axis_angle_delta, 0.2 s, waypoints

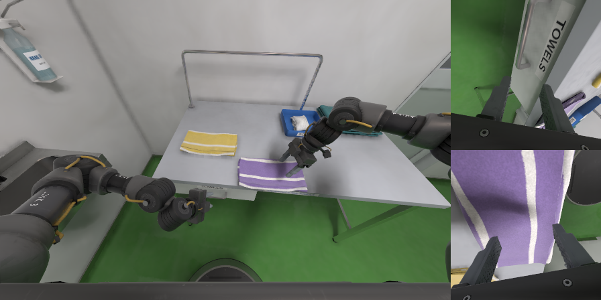R 513 -257 886, -3 37 -93, -100 -8 0, 70. L 405 66 799, 54 -39 -74, 78 -8 62, 40. Base. Head 0 47. Camera 129 1 1404, 68 0 -73, 0 -100 0

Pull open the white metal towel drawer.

right position: 0.0 -0.2 -0.1; rotation: 0.94 0.34 0.00 0.4
left position: 0.2 -0.4 -1.0; rotation: -0.18 -0.97 0.14 2.8; gripper: 3.7
base: 0.0 0.0 0.0
head: -0.1 0.0
